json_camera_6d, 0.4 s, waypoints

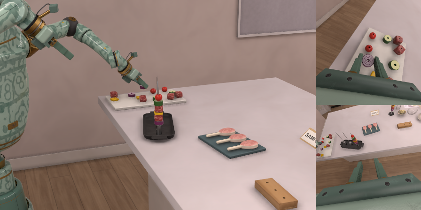R -290 -164 1589, 66 58 48, 38 28 -88, 34. L -71 -99 2411, 62 54 57, 52 26 -81, 33. Base. Camera 734, -1 -95 -32
{"right": {"position": [-0.290, -0.164, 1.589], "rotation": [0.641, -0.766, 0.035, 0.385, 0.282, -0.879], "gripper": 0.034}, "left": {"position": [-0.071, -0.099, 2.411], "rotation": [0.592, -0.797, 0.120, 0.520, 0.265, -0.812], "gripper": 0.033}, "base": [0.000, 0.000, 0.000]}

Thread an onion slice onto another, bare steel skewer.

{"right": {"position": [-0.290, -0.163, 1.588], "rotation": [0.642, -0.766, 0.034, 0.387, 0.286, -0.876], "gripper": 0.034}, "left": {"position": [-0.071, -0.134, 2.326], "rotation": [0.622, -0.780, 0.072, 0.447, 0.278, -0.850], "gripper": 0.033}, "base": [0.000, 0.000, 0.000]}
